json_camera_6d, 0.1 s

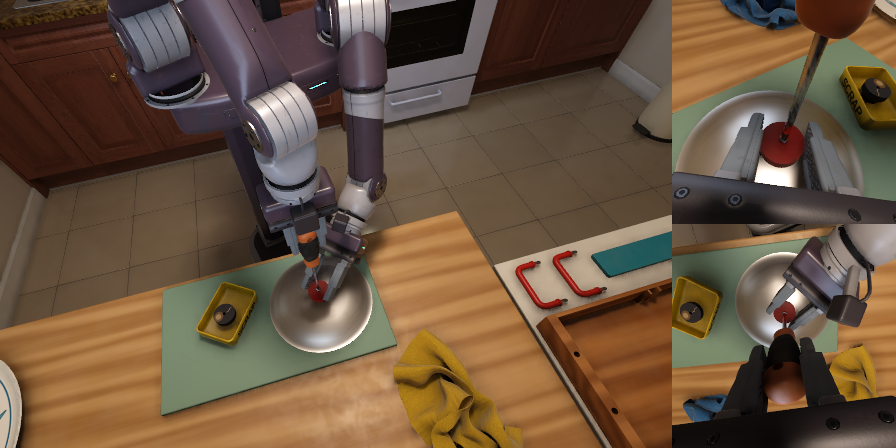R -45 24 554, 6 59 81, 94 -30 15, 32. L -34 124 684, -41 91 0, -86 -39 34, 40. Base. Camera 693, -5 -59 -81
{"right": {"position": [-0.045, 0.024, 0.554], "rotation": [-0.333, -0.751, 0.571, 0.941, -0.303, 0.150], "gripper": 0.032}, "left": {"position": [-0.034, 0.124, 0.684], "rotation": [-0.311, -0.144, -0.940, -0.856, -0.386, 0.342], "gripper": 0.040}, "base": [0.000, 0.000, 0.000]}

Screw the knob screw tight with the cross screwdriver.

{"right": {"position": [-0.044, 0.024, 0.555], "rotation": [0.156, -0.803, 0.576, 0.986, 0.092, -0.140], "gripper": 0.000}, "left": {"position": [-0.034, 0.125, 0.686], "rotation": [-0.314, -0.141, -0.939, -0.856, -0.385, 0.344], "gripper": 0.030}, "base": [0.000, 0.000, 0.000]}
